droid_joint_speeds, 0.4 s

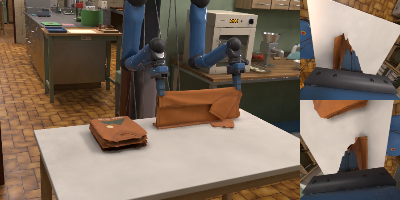R joints 6 -15 138 -1 -104 -86, 379 -254 173, 33 -6 -94, -93 17 -33, 4. L joints -4 -2 126 2 -105 -96, 461 183 173, 33 -6 -94, 93 -17 33, 4. Torso joints 736. Base. Camera 1629 -1239 642, -77 57 -30, 58 81 6

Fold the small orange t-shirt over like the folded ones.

[-0.02, -0.15, 0.21, -0.01, 0.04, 0.02, 0.98, 0.02, -0.11, 0.22, 0.01, -0.02, -0.01, 0.99, 0.000, 0.000, 0.000, 0.000]
